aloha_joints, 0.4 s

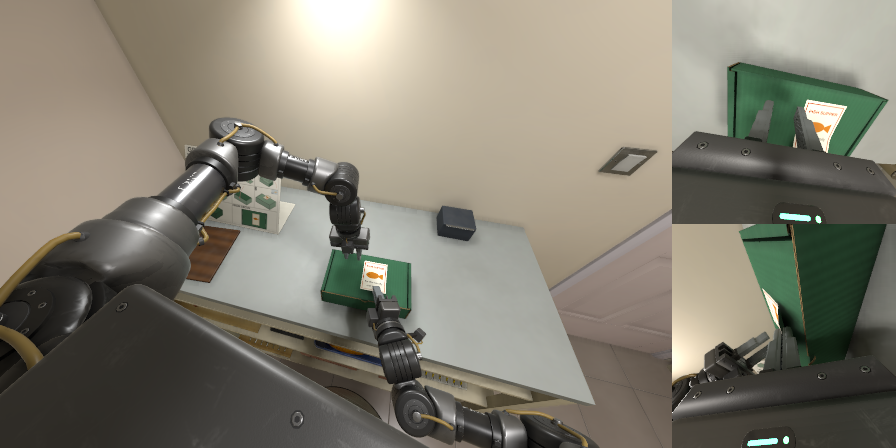R joints 28 14 -99 107 63 -44 -70, 444 49 951, 82 45 -36, -37 -8 -93, 0. L joints 87 25 -109 99 -62 -8 -6, 520 155 972, 8 -12 -99, 20 -97 14, 30. Torso joints 879. Base. Camera 122 33 1574, 61 28 -74, 42 -91 0
[1.516, 0.443, -1.903, 1.733, -1.085, -0.148, -0.101, 0.28, 0.489, 0.242, -1.729, 1.860, 1.100, -0.769, -1.224, 0.00, 0.879, 0.000, 0.000, 0.000]

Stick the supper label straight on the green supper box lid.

[1.503, 0.156, -1.926, 1.427, -1.189, -0.066, -0.079, 0.28, 0.488, 0.239, -1.729, 1.860, 1.102, -0.770, -1.229, 0.00, 0.879, 0.000, 0.000, 0.000]
